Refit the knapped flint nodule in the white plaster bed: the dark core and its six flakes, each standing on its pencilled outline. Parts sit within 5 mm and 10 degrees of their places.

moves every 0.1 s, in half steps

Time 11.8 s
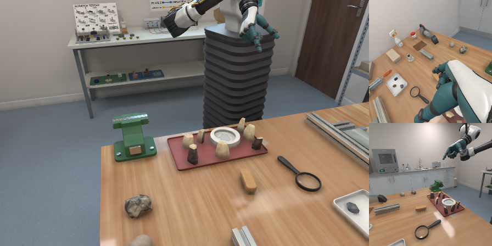C532 R569554468562567459433518428072t515488623i515606624m506544574r490540566l479539560e491550537

R512500502502496495500
R520504500505492491500
R527508502507488486500
R536510502509486481500
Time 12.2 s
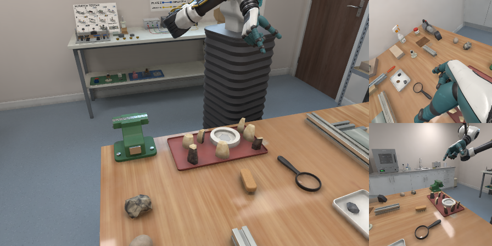C532 R572555468566565463437523426072t515488623i515606624m506544574r490540566l479539560e491551537

R542510502512484476500
R546506500513482469500
R547502498512482462500
R547496493512482456500
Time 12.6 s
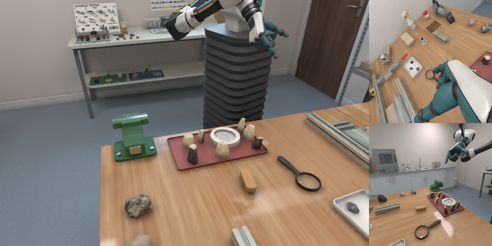C532 R582557468583551478454542422072t515488623i515606624m506544574r490540566l479539560e492554538

R543486489512486452500
R535478479512490445500
R522470469511498439500
R505466455510506435500
